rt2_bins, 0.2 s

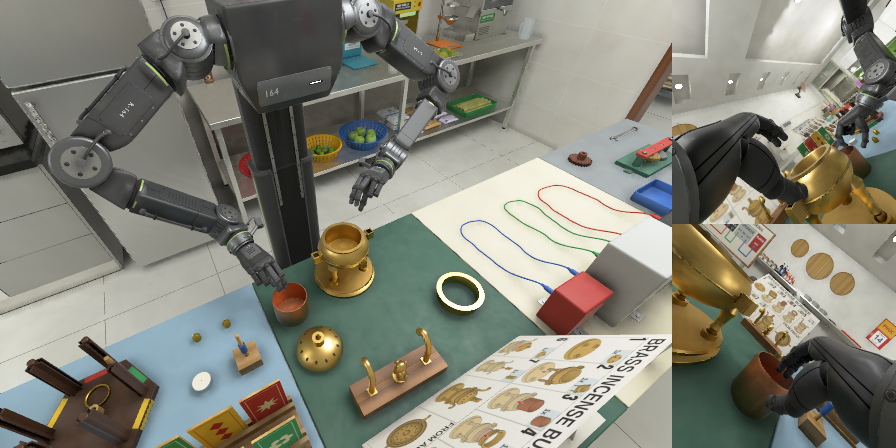R 395 -218 72, 50 13 -86, 83 23 51, 31, tips 13 17 105, 20 61 106, 5 61 105, -8 34 56, -18 32 50. L 349 39 176, 40 -68 -62, -36 50 -78, 60, tips 12 -3 104, 19 -76 105, 5 -75 105, -8 -34 55, -18 -32 50. Base. Camera 872 -298 705, -64 33 -69, 49 87 -4

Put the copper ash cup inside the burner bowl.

0 129 128 125 128 128 128 158 128 128 128 128 128 128 128 128 128 128 128 128 128 128 128 128 128 128 128 128 128 66 128 128 128 128 128 128 128 128 128 128 128 128 128 128 128 128 128 128
